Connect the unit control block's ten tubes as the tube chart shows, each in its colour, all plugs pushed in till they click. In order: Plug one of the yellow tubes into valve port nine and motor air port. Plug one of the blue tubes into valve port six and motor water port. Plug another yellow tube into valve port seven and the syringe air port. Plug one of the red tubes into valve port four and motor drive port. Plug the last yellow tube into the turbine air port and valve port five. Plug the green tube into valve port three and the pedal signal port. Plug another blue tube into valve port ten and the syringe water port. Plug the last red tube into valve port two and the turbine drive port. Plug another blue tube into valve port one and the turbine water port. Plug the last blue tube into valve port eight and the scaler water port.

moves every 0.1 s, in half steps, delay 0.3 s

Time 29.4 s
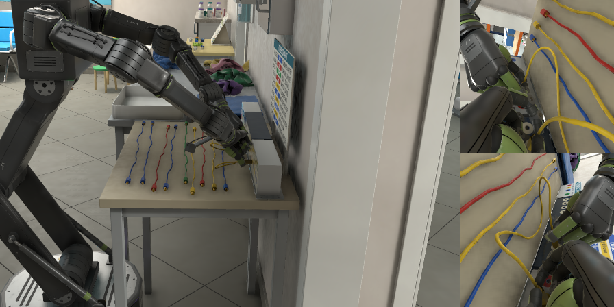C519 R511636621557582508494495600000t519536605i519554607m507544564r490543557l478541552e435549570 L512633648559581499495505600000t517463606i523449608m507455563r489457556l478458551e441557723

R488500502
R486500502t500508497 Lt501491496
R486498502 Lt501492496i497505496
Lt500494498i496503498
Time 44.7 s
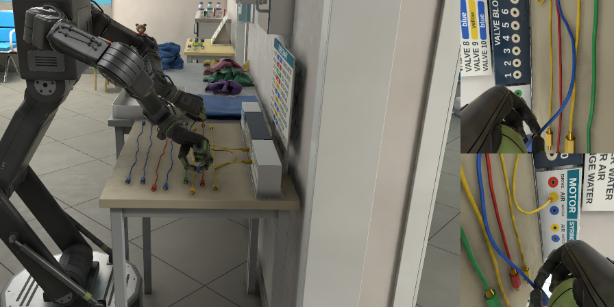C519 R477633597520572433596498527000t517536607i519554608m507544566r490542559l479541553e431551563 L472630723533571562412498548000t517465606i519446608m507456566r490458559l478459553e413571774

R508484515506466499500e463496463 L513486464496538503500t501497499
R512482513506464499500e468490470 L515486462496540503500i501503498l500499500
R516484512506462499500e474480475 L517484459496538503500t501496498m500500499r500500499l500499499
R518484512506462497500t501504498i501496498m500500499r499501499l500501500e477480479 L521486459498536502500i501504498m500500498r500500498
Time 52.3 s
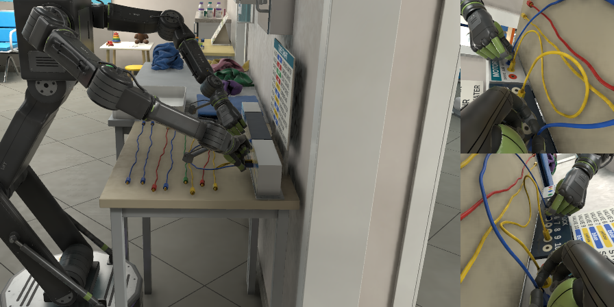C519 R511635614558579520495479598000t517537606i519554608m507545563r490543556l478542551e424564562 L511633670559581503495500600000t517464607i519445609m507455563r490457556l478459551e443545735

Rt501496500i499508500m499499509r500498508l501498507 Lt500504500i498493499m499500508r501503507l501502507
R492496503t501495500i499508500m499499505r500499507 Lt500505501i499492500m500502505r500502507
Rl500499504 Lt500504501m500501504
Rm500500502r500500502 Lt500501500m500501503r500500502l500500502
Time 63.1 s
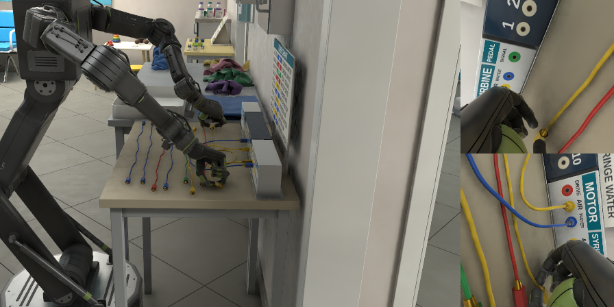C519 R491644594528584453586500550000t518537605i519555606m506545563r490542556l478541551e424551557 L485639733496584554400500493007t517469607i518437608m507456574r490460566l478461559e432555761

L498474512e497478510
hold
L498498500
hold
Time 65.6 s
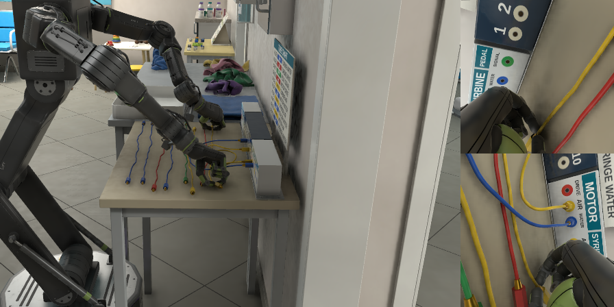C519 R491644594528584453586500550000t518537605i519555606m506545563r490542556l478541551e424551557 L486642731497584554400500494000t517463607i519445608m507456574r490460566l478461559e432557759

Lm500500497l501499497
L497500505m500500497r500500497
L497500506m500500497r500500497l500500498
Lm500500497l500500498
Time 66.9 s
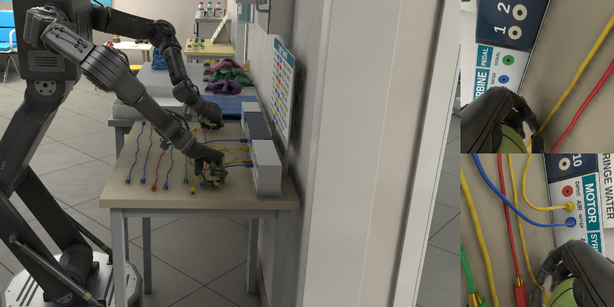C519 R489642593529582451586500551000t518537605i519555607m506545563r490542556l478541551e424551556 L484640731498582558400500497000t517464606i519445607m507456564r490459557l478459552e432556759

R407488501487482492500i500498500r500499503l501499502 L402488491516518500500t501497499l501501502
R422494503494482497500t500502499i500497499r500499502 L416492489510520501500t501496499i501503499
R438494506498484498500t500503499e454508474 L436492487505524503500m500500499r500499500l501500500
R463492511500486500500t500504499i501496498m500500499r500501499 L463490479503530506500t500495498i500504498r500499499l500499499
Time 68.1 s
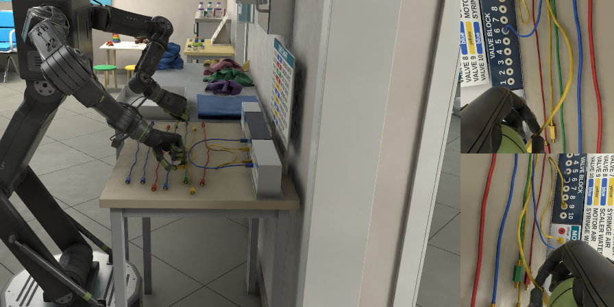C519 R464631598554571454565501576000t518537606i519555608m506544566r490542558l478541553e405551543 L458630718534569564416492553000t517464606i519445608m507456565r490458558l478459553e430553765

R525484505502484502500 L523486465501536506500t501496498i501504498l501500500
R527484504500484502500 L527486462503536506500m500499499r500500499
R529486504500482502500 L531488459503536506500t501495497i500505497m500499498r500499498l500500499e506478499
R533486504502480502500 L535486457501536506500l500499498e502488500
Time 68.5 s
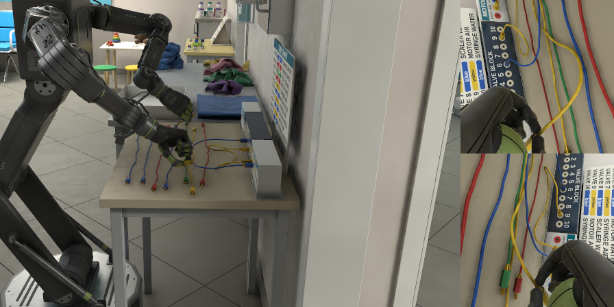C519 R468628600557572461556501583000t518537606i519555608m506544567r490542560l479541554e405548542 L463627710547570554434487574000t517463607i519445608m507456567r490458560l478459554e428551768

R534484501502480502500 L538486454501536506500m500500498r500499498
R540484501500478502500 L545484447501536506500m500500498
R547484502501474504500 L552484440501536508500r499499498l500500499
R553484501503472504500 L558484436501532508500
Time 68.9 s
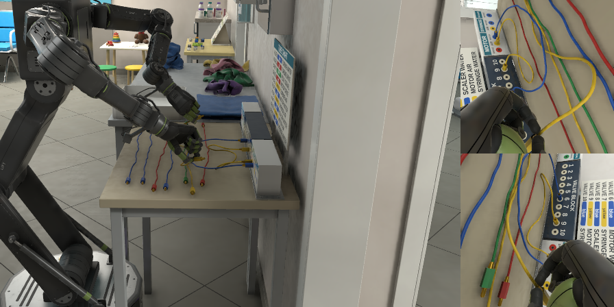C519 R476626601561573470543501590000t518537606i519555608m506544567r490542560l479541554e405545542 L471624700557571541457483589000t517464607i519446608m507455565r490458558l478459552e429546767

R557482500503472506500e515488506 L564486433501528508500e537454430
R559482500503472508500e550464529 L566488433499522510500e535450413
R565480503505468509500e569450545 L566486435499516510500e532456407
R565480501501472510500e565464548 L566488437499508510500e524476410
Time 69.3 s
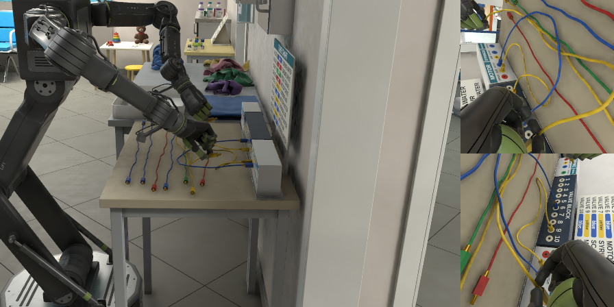C519 R487623601564575482525502597000t518537606i519555608m506544567r490542560l479541554e408540543 L484622686561574527482480596000t517464607i519446608m507456563r490457556l478458551e435538759

R551492501500476514500e555488545 L562490439499504510500e519496415
R543488506501482510500e543500536 L552488449499502506500e512504428
R531492506501488508500e530510528 L537494461499500504500e507512447
R515494504499494504500e519510518 L519496479499500504500i501504498m500499499e504516471
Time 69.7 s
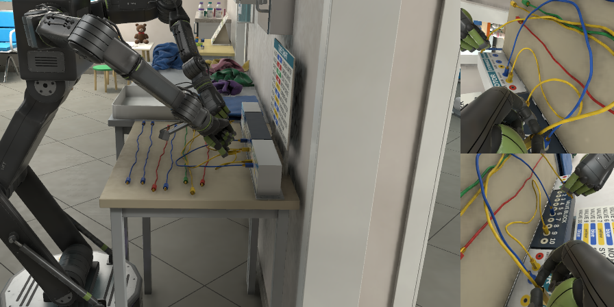C519 R500621602560580497504501600000t518537606i519555608m506544567r490542560l479541554e419534551 L499620670558579522493478597000t517463606i519446608m507456563r489457556l478458551e442530739

Lt501496499
R499496504500500500500 L496498503t500497499i500503498m500500501r500501501l501500501
Lt500498499m500501503r500501502l501501502
Lm500501504r500501503
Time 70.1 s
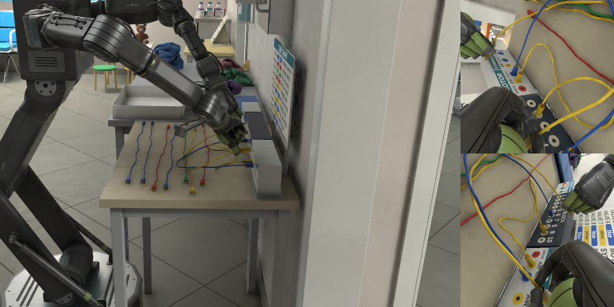C519 R505621602556583502496500600000t518537606i519555608m506544567r490542560l479541554e426534556 L506619663554581521495479598000t518463606i519446608m507455563r489457556l478458551e444531728

Ll500501502
Lr500501502
L494498503
L492498503
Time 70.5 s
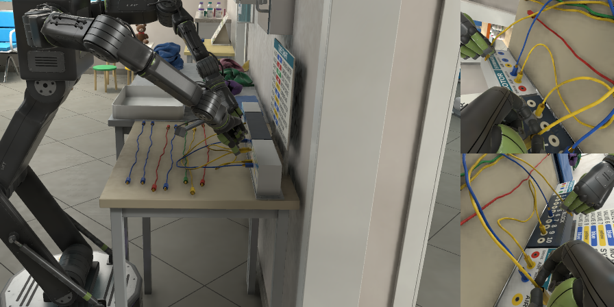C519 R506621602555583502496500600000t518537606i519555608m506544567r490542560l479541554e426534556 L506619663555581521495479598000t517463606i519446608m507456566r490458559l478459553e444531728

hold
Lm500500501l501500501
hold
hold
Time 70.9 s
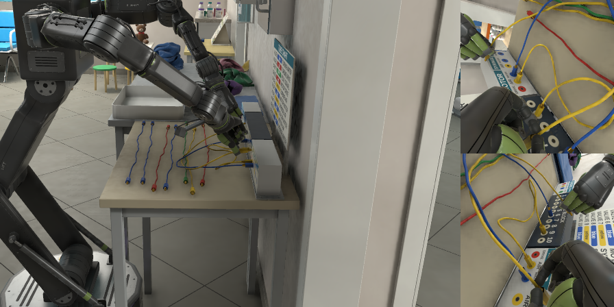C519 R506621602556583502496500600000t518537606i519555608m506544567r490542560l479541554e426534556 L506619663555581521495479598000t517463606i519446608m507456567r490459560l478460554e444531728

R496512503499498504500 L494512503499500504500e501522504
R497528505499496508500e512510511 L494530503497498510500e501550506
R499546508500494514500e522544525 L500550502498496518500e498584502
R505556507498492518500e525560533 L503562504499496522500
R505552503498494516500e525548537 L503556504499498520500
R503536504499496510500e520536532 L502536502498500514500t501497499
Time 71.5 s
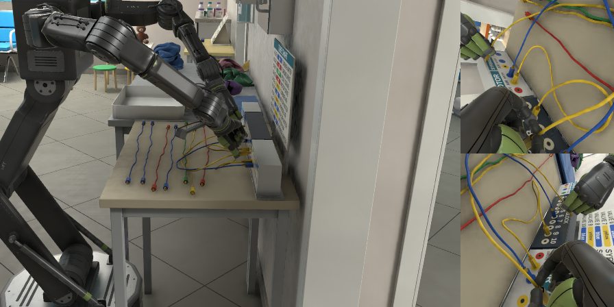C519 R505624602553585503495500600000t518537606i519555608m506544567r490542560l479541554e428536558 L505622663551583520495479598000t517463606i519446608m507456567r490459560l479460555e444536729

R498516502e513520518 L498516500
Re507506509 L496502501t500497499
hold
hold
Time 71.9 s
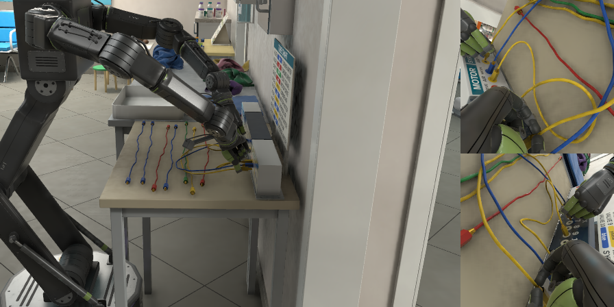C519 R506636603543590504490500600000t518537606i519555608m506544567r490542560l479541554e433546564 L506635663537591520496480598000t517463606i519446608m507456567r490459560l479460555e443552726

hold
hold
R504498501500500498500 L502498502500496500500
R508498501499500496500 L506498503502494500500
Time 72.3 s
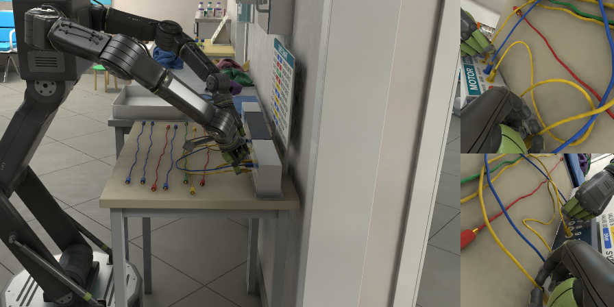C519 R506636603542590504490500599000t518537606i519555608m506544567r490542560l479541554e433546565 L506635663537591520497480598000t517463606i519446608m507456567r490459560l479460555e443553726

R508498501 L507498505
R506498501500500498500 L506496503500498500500
R506498503 L506496501
R508496503 L506496501500500498500
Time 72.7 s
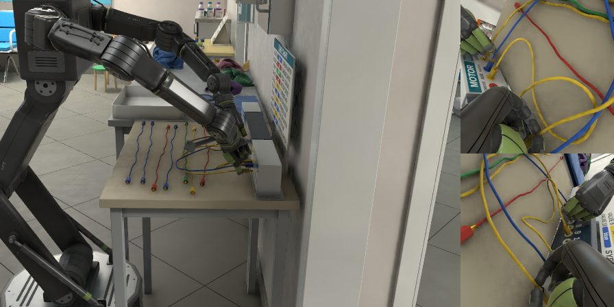C519 R507636603544590504490500599000t518537606i519555608m506544567r490542560l479541554e433547566 L507635664537591522494479598000t517463606i519446608m507456567r490459560l479460555e443553725

R510496503 L506494503499502494500
R512496502500500498500 L508492503501502490500i501503498
Ri501497499 L510490503500502488500t500496498i501504498m500500499r500499499l500500499
R508494501t499503499m500501499r500500499 L508490503500502488500r500499498l500499498
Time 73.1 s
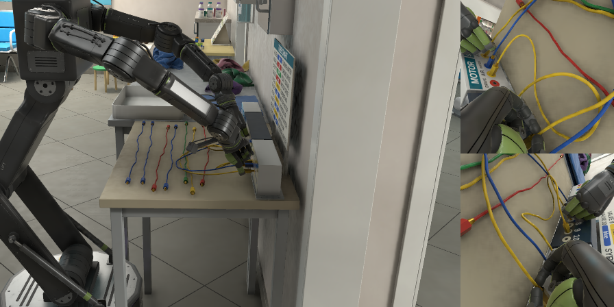C519 R509637603544590504490500599000t519537605i519555608m506544567r490542560l479541554e434548567 L509635664536591522494479598000t518463606i519446608m507456567r490459560l479460555e442554723

Ri501496498m500501498r500500498l500500499 L507492505t500495498i501505498m500500498
Rt498504499i500496498m500500497r500501498l500501498 Li501505497m500500497r500499498l500499498
Rm500500497r500501498 Lr500499498
Rr500501498l500501498 Lm500499498r500499498
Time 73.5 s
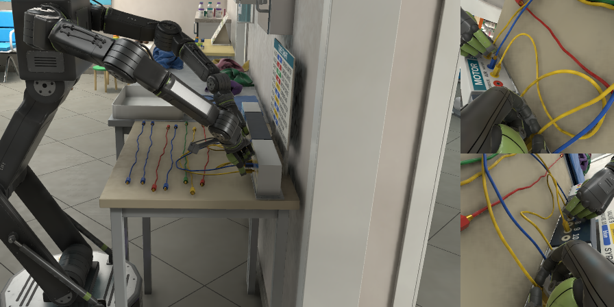C519 R510637603544590505489500599000t520537605i519555607m506544567r490542560l479541554e435549568 L510634663543588522494479598000t518463606i519446608m507456567r490458559l478460554e443552724

R508494501499502496500t499505498i501495498 L505496503499500496500t500494497i501506497
R518494500500506488500t499507497i501493497 L515494506500504488500t500492496i501508495l501500499
R530492496501508478500 L527494508501506480500
R539488493501508478500i501493497m500501499 L538494509501506478500
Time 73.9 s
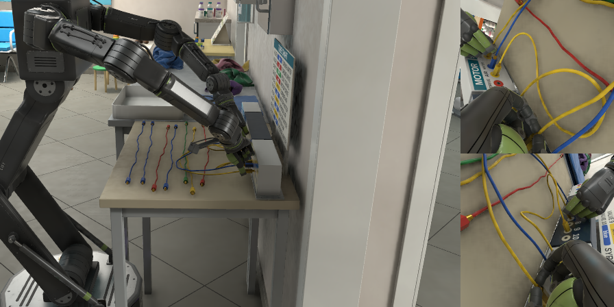C519 R510637603544590505489500599000t519538605i519555607m506544564r490543557l478542552e435549568 L510634663544587522494479598000t519463606i520446608m507456564r490457557l478459552e443552724

R549488491502508482500 L544492510502504482500
R549488491500508486500 L538496511500502488500
R545490492 L534496512i501508497
R527490492 L517496508
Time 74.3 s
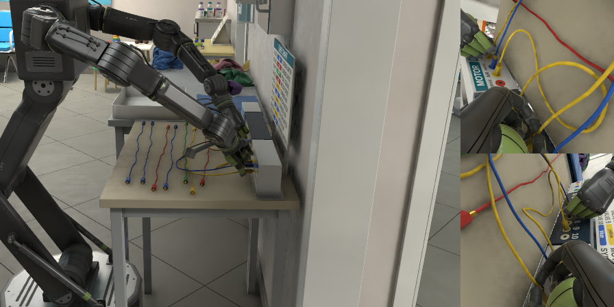C519 R510637603553584504492500600000t520538605i519555606m506545563r490543556l478542551e432551566 L512634663554582520496479598000t519463606i520446607m507455563r490457556l478459551e442553724

R509488495 L496496503500498498500e502482518
R501490496 L488496502e501488520
R497490496 L484498500e498498516
R500490498
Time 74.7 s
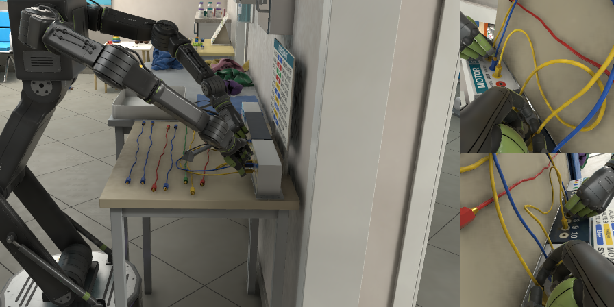C519 R511637603558582504493500600000t520538604i519555606m506545563r490543556l478542551e431552565 L512634663558579519496479598000t520463605i520446607m507455563r490457556l478459551e442553724

Lt500494498i500505497m500500499r500500499
Lt500493497i500506496
Lt500492496i500507495
R504492499 L492496501t501491495i501508495
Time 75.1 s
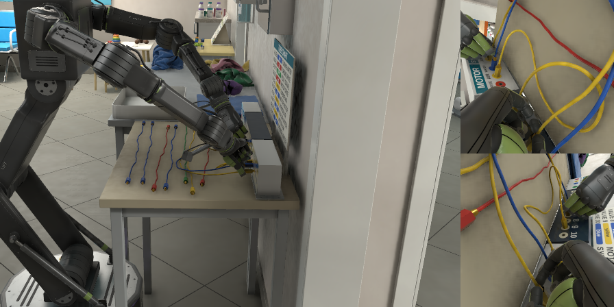C519 R510637603558581503495500600000t519538605i519555607m506545563r490543556l478542551e429550561 L512634663558579520495479598000t518463606i520447608m507455563r490457556l478459551e443551728

R514490496
R525488495
R535486493
R541484492
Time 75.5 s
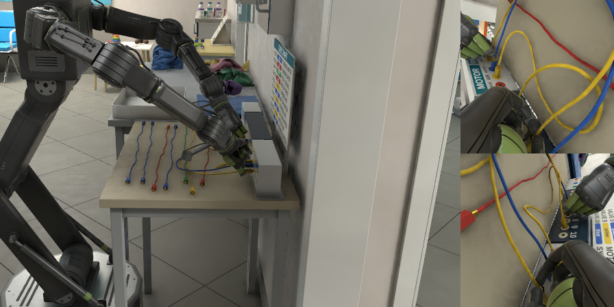C519 R510637603558581503495500600000t519538605i519555608m506545563r490543556l478542551e429550561 L511634663558579520495479598000t517463607i519446608m507455562r490457556l478459551e443551728

R541484492
R535486493
R516494496
R502496500
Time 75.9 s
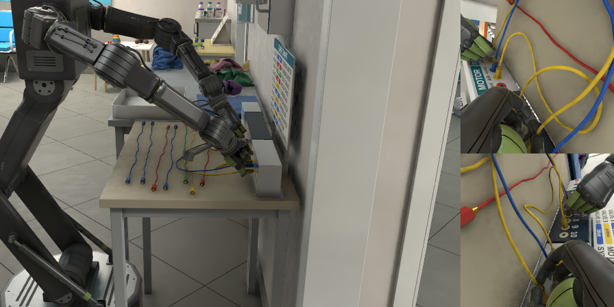C519 R511637603557582504493500600000t519538604i519555606m506545563r490543556l478542551e430551564 L510633664558579520495479598000t517462606i519446609m507455562r490457556l478459551e442551728

R494498501
R490498501 Lt501493497i501507496
R490498501 Lt501495498i501505497
Lt501496498m500500501r500500501
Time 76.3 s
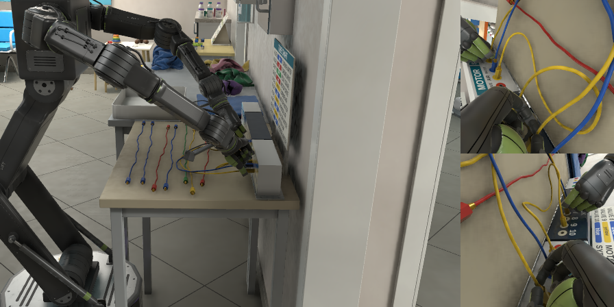C519 R512636603558581503494500600000t519538604i519555606m506545563r490543556l478542551e430551563 L511634663558579520495479598000t517462606i519447608m507455562r490457556l478459551e442551728

Lt501495498
Rt501507497 Lt501496498i501504498l500500501
Lm500500501
Rt501504498i501496497m500500502r500499502l500499501 Lt501498499i500501498m499501503r500501502l500501501
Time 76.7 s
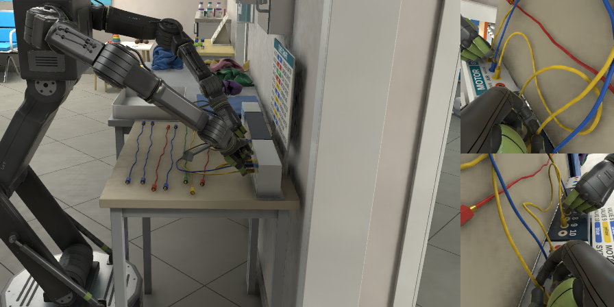C519 R511636603559581503495500600000t517538605i519555608m506545563r490543556l478542551e429550561 L511634663558579520495479598000t517462606i519447608m507455562r490457556l478459551e443551728

Rt501498500i500502499m500498506r500497504l501499503 Lt500502500i499496499m499502507r500501504l501502505
Rt500494502i499507500m500497508r500498508l501498507 Lt500505501i499492499m500501509r500502507l500501504
Rt501494502i499507500m500499508l501498506 Lt500506501i499493500l500501503
Rt500496501r500500504 Lt500504500m500500504r500501505l500500502
R498494502m500501503r500500502l500500502 L496496501r500500502
